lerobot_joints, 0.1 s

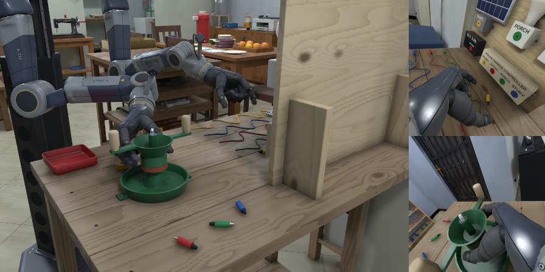R joints -4 14 -20 79 -61 -88 156, 539 -266 899, 79 -31 -53, -37 -93 0, 76, tips 14 1 124, 24 92 125, 6 92 125, -10 40 66, -22 39 59. L joints -30 18 14 86 -23 -45 86, 624 53 946, 57 -56 -60, -70 -71 0, 50, tips 15 -2 125, 15 -92 125, 6 -43 75, -9 -40 66, -21 -39 60. Torso joints 641. Base. Camera 947 -855 1209, -40 84 -36, 90 43 0
{"right_j1.pos": -4.3, "right_j2.pos": 13.9, "right_j3.pos": -19.5, "right_j4.pos": 78.9, "right_j5.pos": -60.6, "right_j6.pos": -87.7, "right_j7.pos": 156.0, "right_grip.pos": 79, "right_thumb_x.pos": 14.5, "right_thumb_y.pos": 1.5, "right_thumb_z.pos": 124.5, "right_index_x.pos": 23.9, "right_index_y.pos": 92.2, "right_index_z.pos": 125.1, "right_middle_x.pos": 6.4, "right_middle_y.pos": 92.1, "right_middle_z.pos": 125.0, "right_ring_x.pos": -9.8, "right_ring_y.pos": 40.2, "right_ring_z.pos": 65.8, "right_little_x.pos": -21.5, "right_little_y.pos": 38.9, "right_little_z.pos": 59.4, "left_j1.pos": -29.9, "left_j2.pos": 17.8, "left_j3.pos": 13.9, "left_j4.pos": 86.4, "left_j5.pos": -22.9, "left_j6.pos": -44.6, "left_j7.pos": 85.9, "left_grip.pos": 53, "left_thumb_x.pos": 15.1, "left_thumb_y.pos": -2.0, "left_thumb_z.pos": 124.6, "left_index_x.pos": 15.4, "left_index_y.pos": -91.5, "left_index_z.pos": 125.2, "left_middle_x.pos": 6.0, "left_middle_y.pos": -43.5, "left_middle_z.pos": 74.5, "left_ring_x.pos": -9.5, "left_ring_y.pos": -40.3, "left_ring_z.pos": 65.9, "left_little_x.pos": -21.5, "left_little_y.pos": -39.0, "left_little_z.pos": 60.0, "t1.pos": 641.0, "forward.pos": 0.0, "left.pos": 0.0, "turn_left.pos": 0.0}

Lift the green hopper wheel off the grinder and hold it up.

{"right_j1.pos": -4.3, "right_j2.pos": 13.9, "right_j3.pos": -19.5, "right_j4.pos": 78.9, "right_j5.pos": -60.6, "right_j6.pos": -87.7, "right_j7.pos": 156.0, "right_grip.pos": 60, "right_thumb_x.pos": 15.5, "right_thumb_y.pos": 11.0, "right_thumb_z.pos": 124.5, "right_index_x.pos": 23.9, "right_index_y.pos": 81.2, "right_index_z.pos": 125.1, "right_middle_x.pos": 6.4, "right_middle_y.pos": 81.6, "right_middle_z.pos": 125.0, "right_ring_x.pos": -9.9, "right_ring_y.pos": 40.3, "right_ring_z.pos": 65.6, "right_little_x.pos": -21.3, "right_little_y.pos": 38.8, "right_little_z.pos": 59.4, "left_j1.pos": -30.0, "left_j2.pos": 17.8, "left_j3.pos": 13.9, "left_j4.pos": 86.4, "left_j5.pos": -22.9, "left_j6.pos": -44.6, "left_j7.pos": 85.9, "left_grip.pos": 52, "left_thumb_x.pos": 15.2, "left_thumb_y.pos": -1.9, "left_thumb_z.pos": 124.4, "left_index_x.pos": 15.4, "left_index_y.pos": -91.8, "left_index_z.pos": 125.1, "left_middle_x.pos": 6.0, "left_middle_y.pos": -42.8, "left_middle_z.pos": 74.2, "left_ring_x.pos": -10.2, "left_ring_y.pos": -40.5, "left_ring_z.pos": 65.5, "left_little_x.pos": -21.1, "left_little_y.pos": -38.4, "left_little_z.pos": 59.3, "t1.pos": 641.0, "forward.pos": 0.0, "left.pos": -0.1, "turn_left.pos": 0.0}
